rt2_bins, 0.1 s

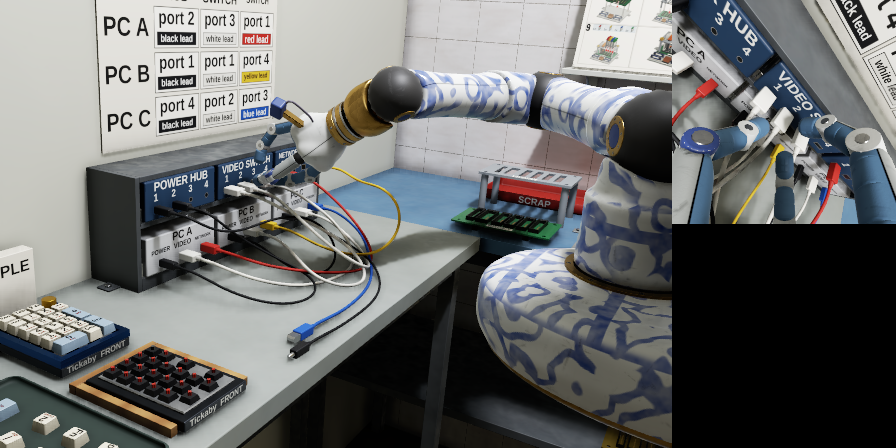R 596 44 148, 83 3 -56, 23 -93 29, 32, tips 0 -24 147, 21 12 146, -21 13 146. Base. Camera -35 862 383, 50 -82 -29, -84 -54 6

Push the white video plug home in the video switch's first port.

0 130 133 126 123 131 133 213 128 128 128 128 128 128 128 128 128 128 128 128
